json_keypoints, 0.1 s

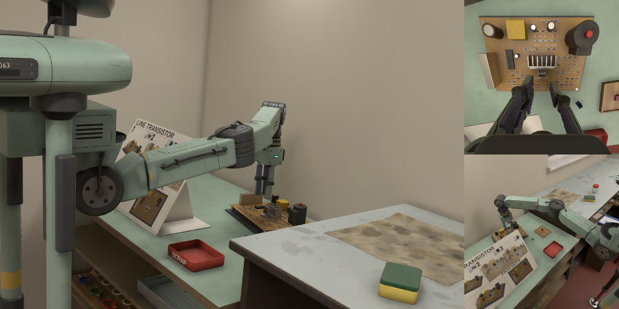R 879 170 110, -1 0 -100, -24 -97 0, 30. Base. Camera -255 -1034 595, 62 75 -22, 78 -62 8
{"arm": {"points": [880.5, 170.0, 230.4, 885.2, 194.3, 110.4, 873.4, 145.7, 110.5]}, "base": [0.0, 0.0, 0.000]}

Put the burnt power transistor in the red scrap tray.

{"arm": {"points": [880.4, 170.1, 223.4, 885.9, 193.6, 103.2, 874.1, 145.0, 103.6]}}
